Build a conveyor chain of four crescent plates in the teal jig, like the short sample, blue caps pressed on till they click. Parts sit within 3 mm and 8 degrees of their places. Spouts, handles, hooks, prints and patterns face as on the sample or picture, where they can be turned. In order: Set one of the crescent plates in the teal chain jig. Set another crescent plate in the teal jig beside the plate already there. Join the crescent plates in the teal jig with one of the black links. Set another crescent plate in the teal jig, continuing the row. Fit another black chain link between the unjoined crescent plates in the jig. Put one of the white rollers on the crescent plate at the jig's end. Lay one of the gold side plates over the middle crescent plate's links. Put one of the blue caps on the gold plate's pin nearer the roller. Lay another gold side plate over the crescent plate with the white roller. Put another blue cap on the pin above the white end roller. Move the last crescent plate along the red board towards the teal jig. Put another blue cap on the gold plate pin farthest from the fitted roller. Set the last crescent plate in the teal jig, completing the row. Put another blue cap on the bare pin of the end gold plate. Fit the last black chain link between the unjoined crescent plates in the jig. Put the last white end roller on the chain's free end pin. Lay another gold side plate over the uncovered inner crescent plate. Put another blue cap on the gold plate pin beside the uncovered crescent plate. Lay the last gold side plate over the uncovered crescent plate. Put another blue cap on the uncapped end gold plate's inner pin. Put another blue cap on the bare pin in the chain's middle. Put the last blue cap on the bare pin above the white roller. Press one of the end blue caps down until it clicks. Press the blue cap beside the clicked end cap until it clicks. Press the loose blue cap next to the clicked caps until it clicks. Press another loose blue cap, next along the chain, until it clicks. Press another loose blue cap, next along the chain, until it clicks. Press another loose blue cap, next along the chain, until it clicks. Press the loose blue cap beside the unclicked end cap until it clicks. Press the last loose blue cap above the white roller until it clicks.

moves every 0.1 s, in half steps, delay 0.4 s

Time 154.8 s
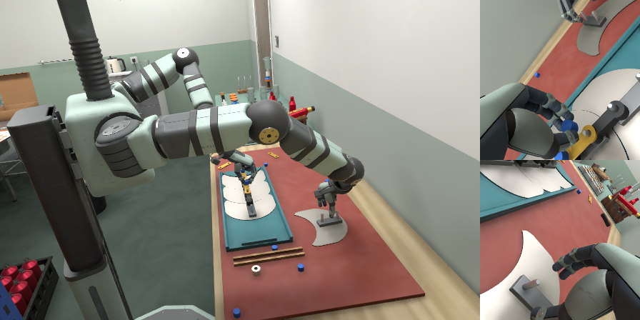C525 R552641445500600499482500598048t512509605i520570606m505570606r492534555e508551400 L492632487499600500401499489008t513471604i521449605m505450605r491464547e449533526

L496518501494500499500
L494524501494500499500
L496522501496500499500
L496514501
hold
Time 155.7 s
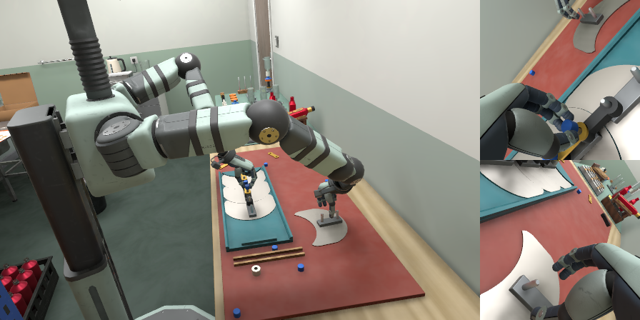C525 R552641446500600499482501598048t512509605i520570606m505570606r492534555e508551400 L491637487500600496401499489008t513471604i521449605m505450605r491464547e449537528

L498510502
L498512500t503485495i497510496
L498510498
L498508500500500500500
hold
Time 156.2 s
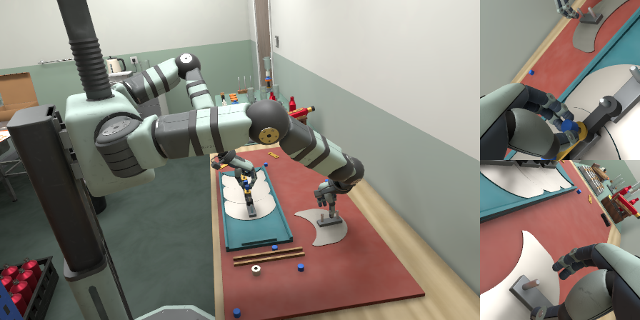C525 R552641445500600499482500598048t512509605i520570606m505570606r492534555e508551400 L491638487500600496401499489008t513471604i521449605m505450605r491464547e449538529

L496502501
hold
hold
R496520501t500502500i500499500m500498500 Lt501488496i499507498m500504498
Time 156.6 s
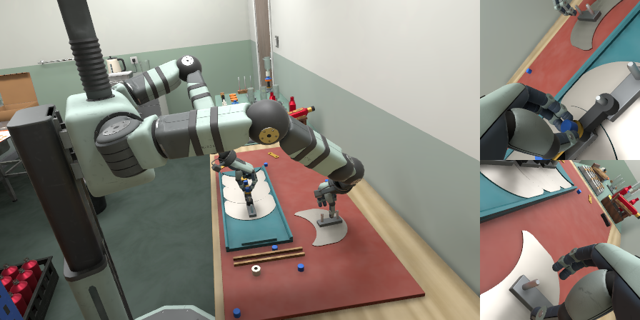C525 R552641446500600499482500598048t512509605i520570606m505570606r492534555e508551400 L492640486499600495401499489008t513471604i519449605m505451605r491464547e450540529

R496540501t500506500i500495500m500494500 L496498501t500496499i500502500m500501500
R496546501t500509500i500492500m500491500 Lt500501500i500499500m500499500
R498538500t500511500i500490500m500490500
R498526500t500511500i500489500m500489500 Lt500501500m500499500
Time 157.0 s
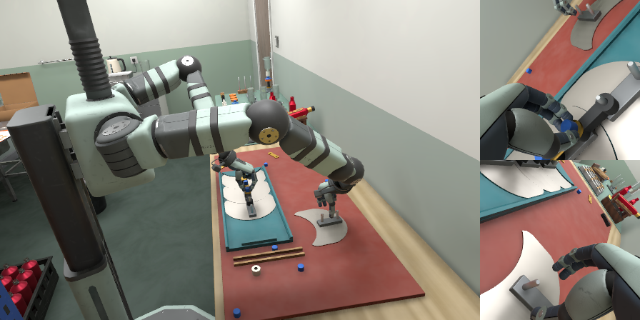C525 R552641446500600499482500598048t512509605i520570606m505570606r492534555e508551400 L492640487500600495401499489008t513471604i519449605m505451604r491464547e450540529

R496514501t500504500i499494500m500494500 Li500499500m500499500
Rt500504500i499494500m500495500 L498496498t500503500i500497500m500497500
Rt501514496i499493498m500494497r500500499 L498492502t500507500i500493500m500492500r500501502
Rt503528489i498487495m500488494r500500498 L501482514t500508500i500492500m500490500r500502505
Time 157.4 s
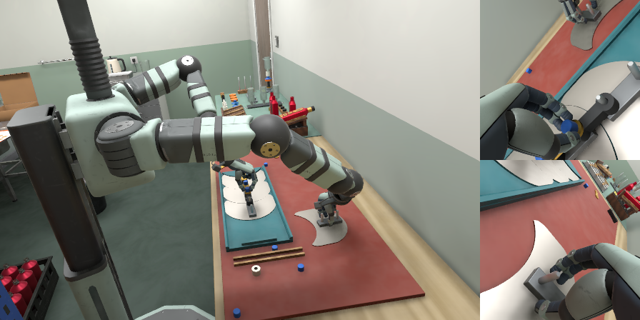C525 R552651445500600499482501598029t512519605i520561606m505560606r492534555e508559401 L491640487499600495401499489012t513473604i519447605m505449605r491464547e450540529

Rt504533484i498485493m500485492 L502472532502500500500i500496500m500494500r500502506
Rt504529487i498486495m499486494r500500498 L507472558504500499500r500501505
Rt504530487i498484495m499484493r500500498 L511478573506500501500r500501504
Rt504531486r500500498 L509488565506500501500e471496540
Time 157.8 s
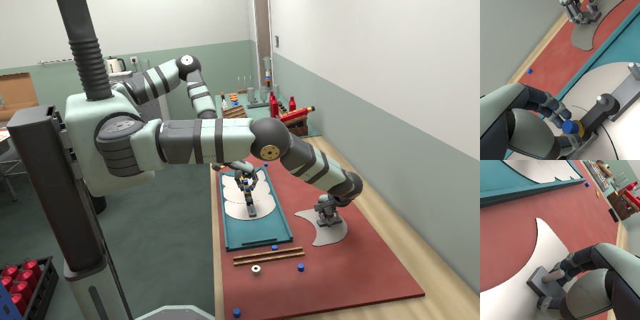C525 R552652446500600499482501598020t512522605i520555606m505555605r492534555e508561401 L491639487499600495401499489022t513477604i519442605m505444605r491464548e450539529

R496496501t504530487r500500498 L507494547e480504531
R494476501500502500500t503528488i499486495m499486494r500500498 L503498524
R488454500500508500500t503525490i499488496m499488495r500500498 L500498508
R476436501502528498500t503523492r500500498
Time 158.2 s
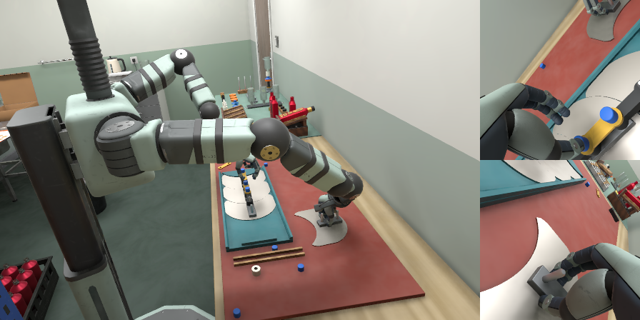C525 R552652445500600499482501598019t512524604i519555605m505555605r492534552e508561401 L493635497499600498401499489029t513481604i519440605m505440605r491466554e444534535

R457434498500548498500t502521493i499490497m499489496r500501498e487396464
R438446496500556498500t503520493m499490496
R428464496500558498500t502519494i499491497r500501499
R426480497500560500500t502518495i498492498m499491497r500501499
